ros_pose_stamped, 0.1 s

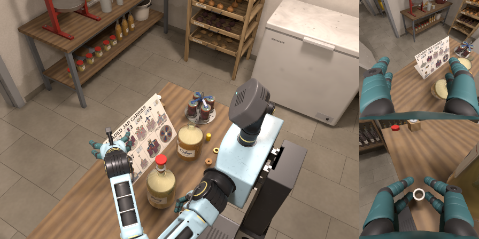R 213 149 821, 33 73 -60, 91 -42 0, 19, tips 18 -18 131, 19 17 131, -19 19 132, -19 -19 132. L 471 243 1305, 63 -53 -57, -64 -76 0, 112, tips 19 66 131, 19 -66 131, -19 -66 131, -19 66 131. Base. Camera -42 688 2198, 31 -57 -76, -86 -51 4
right_pose: {position: {x: 0.2127, y: 0.1487, z: 0.8214}, orientation: {x: -0.753, y: -0.483, z: -0.376, w: 0.242}}
right_gripper: {position: 0.0185}
right_thumb: {thumb_x: 0.0184, thumb_y: -0.0176, thumb_z: 0.1312}
right_index: {index_x: 0.0186, index_y: 0.0171, index_z: 0.1311}
right_middle: {middle_x: -0.0186, middle_y: 0.0185, middle_z: 0.1315}
right_ring: {ring_x: -0.0186, ring_y: -0.0193, ring_z: 0.1318}
left_pose: {position: {x: 0.4709, y: 0.2427, z: 1.3050}, orientation: {x: 0.832, y: -0.304, z: 0.435, w: 0.158}}
left_gripper: {position: 0.1117}
left_thumb: {thumb_x: 0.0186, thumb_y: 0.0661, thumb_z: 0.1310}
left_index: {index_x: 0.0186, index_y: -0.0661, index_z: 0.1310}
left_middle: {middle_x: -0.0186, middle_y: -0.0661, middle_z: 0.1310}
left_ring: {ring_x: -0.0186, ring_y: 0.0661, ring_z: 0.1310}
base: {forward: 0.0000, left: 0.0000, turn_left: 0.000}

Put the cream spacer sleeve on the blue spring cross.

right_pose: {position: {x: 0.1994, y: 0.0871, z: 0.8496}, orientation: {x: -0.785, y: -0.425, z: -0.398, w: 0.212}}
right_gripper: {position: 0.0187}
right_thumb: {thumb_x: 0.0184, thumb_y: -0.0177, thumb_z: 0.1314}
right_index: {index_x: 0.0186, index_y: 0.0172, index_z: 0.1312}
right_middle: {middle_x: -0.0186, middle_y: 0.0158, middle_z: 0.1306}
right_ring: {ring_x: -0.0186, ring_y: -0.0153, ring_z: 0.1308}
left_pose: {position: {x: 0.4700, y: 0.2421, z: 1.3054}, orientation: {x: 0.833, y: -0.305, z: 0.435, w: 0.157}}
base: {forward: 0.0000, left: -0.0001, turn_left: 0.000}
